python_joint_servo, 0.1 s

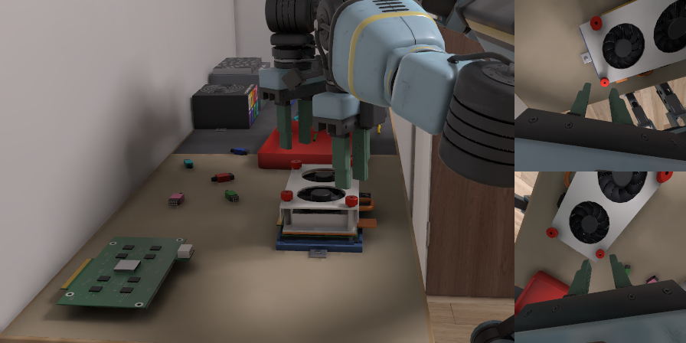R joints 147 10 -109 87 -65 78 117, 516 -6 116, 0 0 -100, 73 68 0, 33. L joints 122 44 -76 118 97 -103 -145, 443 184 113, -2 0 -100, -63 -77 1, 33. Torso joints 316. Base. Camera 537 1070 409, 4 -95 -31, -100 -3 -4
right.servo_j([2.564, 0.173, -1.901, 1.510, -1.136, 1.364, 2.043])
right.gripper.move(0.033)
left.servo_j([2.135, 0.777, -1.327, 2.063, 1.693, -1.789, -2.528])
left.gripper.move(0.033)
torso.move(0.316)
base.move(0.000, 0.000, 0.000)

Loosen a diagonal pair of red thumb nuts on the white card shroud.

right.servo_j([2.595, 0.154, -1.958, 1.510, -1.094, 1.315, 2.487])
left.servo_j([2.138, 0.780, -1.345, 2.073, 1.683, -1.773, -2.687])
